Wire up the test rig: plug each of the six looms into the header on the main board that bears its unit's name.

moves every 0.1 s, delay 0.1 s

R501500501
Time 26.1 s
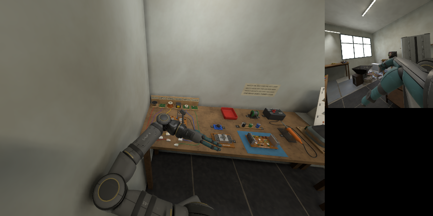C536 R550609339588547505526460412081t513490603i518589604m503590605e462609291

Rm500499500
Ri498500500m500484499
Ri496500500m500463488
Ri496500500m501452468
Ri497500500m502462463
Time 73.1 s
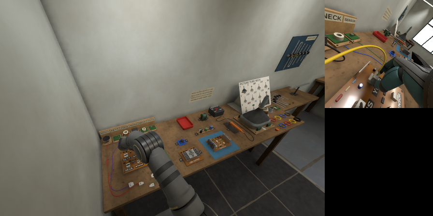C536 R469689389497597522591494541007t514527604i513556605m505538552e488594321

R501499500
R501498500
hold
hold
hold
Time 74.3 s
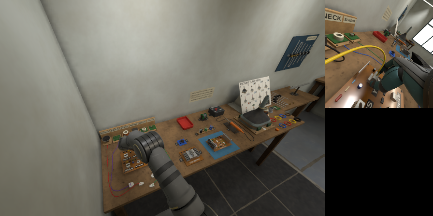C536 R470688388497598522591494541011t514524604i513558605m505538552e488594321

R514479486500498499500t499492500m500500505e505472488
R521471478498491495500t499495500i500502500m500500506
R524469473496482491500i499499500m500500505
R517474466494475487500i500498500m500500504
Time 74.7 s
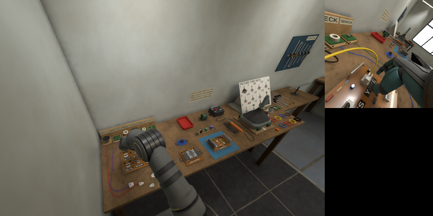C536 R473684385497598522590493543020t513517604i513562605m505537557e490587318

R507480461493471486500t500501500m500499504
R494488457493469485500m500500502
R484494456493468484500
R478498456493468484500m500500501
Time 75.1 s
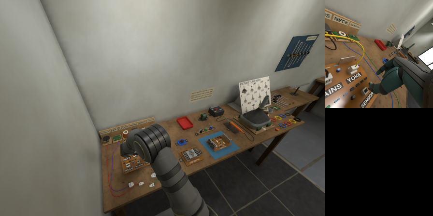C536 R476677373506599516572485568019t513518604i513561606m505536562e492575310

R474500456493468484500
R474500456493469485500
R474501456493469485500
R474501456493469485500
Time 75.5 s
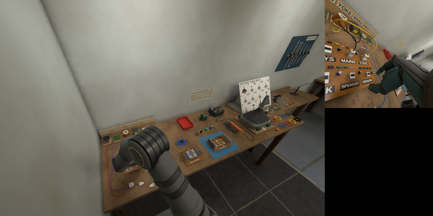C536 R469676359518598513541481589018t513518604i513561606m505536562e491571303

R474501456493468484500
R473501456493468484500
R473502456493468485500
R474508458493469485500
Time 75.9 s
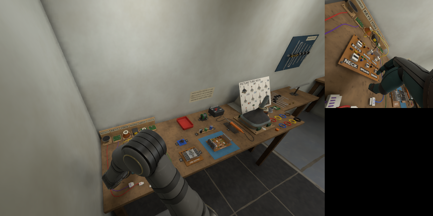C536 R461676345530594514505484599018t513518604i513561606m505536563e489570298

R475516462493469485500
R479526471493472486500
R483532481494475488500
R489527490495483492500
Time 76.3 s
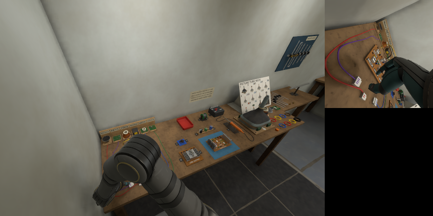C536 R453680333540590519470493595018t513518604i513561606m505536563e485571296

hold
hold
R501502500500499500500
hold
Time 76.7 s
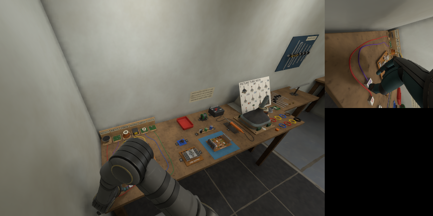C536 R450687330543587522455500590018t513518604i513561606m505536563e481575297

R501500501
hold
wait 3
R506506504
R511512507499500500500
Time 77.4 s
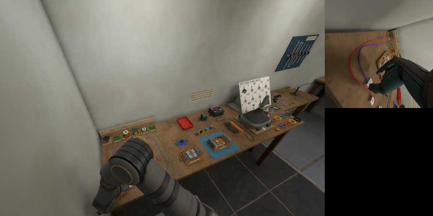C536 R450687330543587522455499589018t513518604i513561606m505536563e481575297

R513518508
R510519506
R505515503
hold
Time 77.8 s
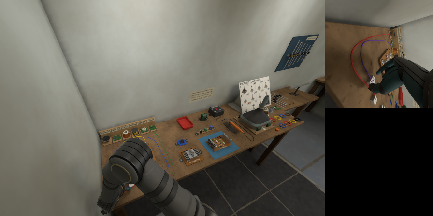C536 R454692332543587521455500589018t513518604i513561606m505536563e480578298

hold
hold
hold
R500500498500500501500
R499500495499501502500
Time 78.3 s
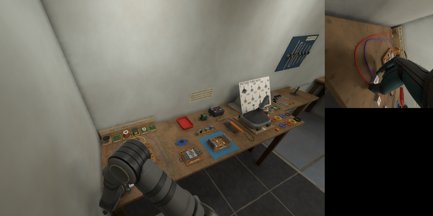C536 R454694332543587521455500589018t513518604i513561606m505536563e479579299

hold
hold
R500499499500500501500
hold
